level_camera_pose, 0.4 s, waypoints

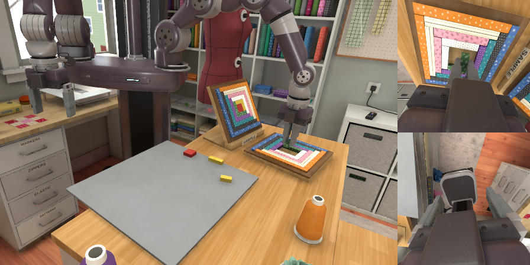R -411 269 703, 0 100 0, -99 0 15, 94. L 328 362 773, 0 100 0, -74 0 68, 15. Base. Camera 1130, 2 41 91, 100 -5 0
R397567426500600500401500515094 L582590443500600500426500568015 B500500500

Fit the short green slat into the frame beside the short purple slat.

L582591443501600501426500568000
